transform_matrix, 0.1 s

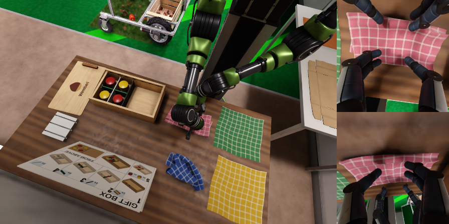R 462 -118 52, -24 -8 -97, 6 -100 7, 49, tips 0 -34 145, 12 33 147, -12 33 146. L 380 -124 53, 27 8 -96, 5 -100 -7, 49, tips 0 34 145, 12 -33 146, -12 -33 146. Base. Camera 777 -179 813, -41 -8 -91, -34 94 7
right matrix: 0.970 0.056 -0.236 0.462 0.037 -0.996 -0.083 -0.118 -0.240 0.071 -0.968 0.052; gripper: 0.049; thumb: 0.000 -0.034 0.145; index: 0.012 0.033 0.147; middle: -0.012 0.033 0.146
left matrix: 0.961 0.050 0.273 0.380 0.030 -0.997 0.078 -0.124 0.276 -0.067 -0.959 0.053; gripper: 0.049; thumb: 0.000 0.034 0.145; index: 0.012 -0.033 0.146; middle: -0.012 -0.033 0.146
base: 0.000 0.000 0.000

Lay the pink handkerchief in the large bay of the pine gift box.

right matrix: 0.970 0.055 -0.236 0.461 0.036 -0.996 -0.082 -0.119 -0.240 0.071 -0.968 0.046
left matrix: 0.961 0.049 0.273 0.380 0.029 -0.997 0.078 -0.124 0.276 -0.067 -0.959 0.047; gripper: 0.050
